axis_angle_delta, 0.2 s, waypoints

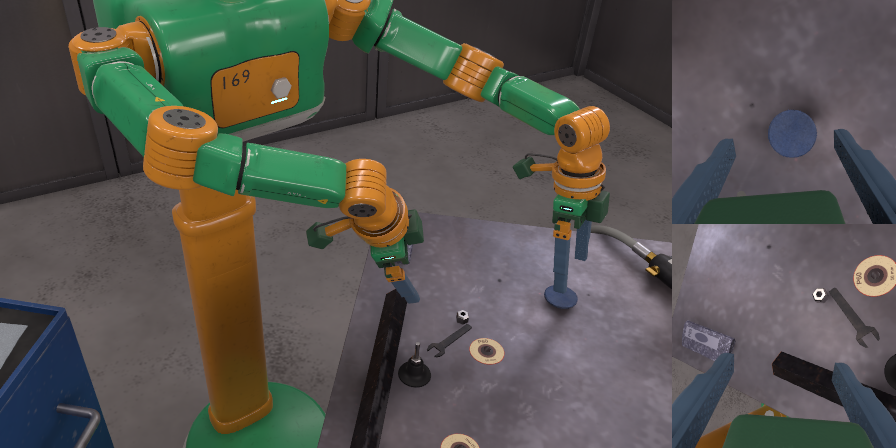R 367 101 966, -17 49 -85, 77 -47 -43, 80. L 460 343 914, 15 5 -99, 36 -93 1, 80. Camera 898 -372 1579, -66 44 -61, 55 83 0

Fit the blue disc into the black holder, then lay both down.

right position: 3.1 -2.0 -2.1; rotation: -0.64 -0.77 -0.06 10.8
left position: 0.0 0.0 0.0; rotation: 0.56 0.80 -0.20 0.1
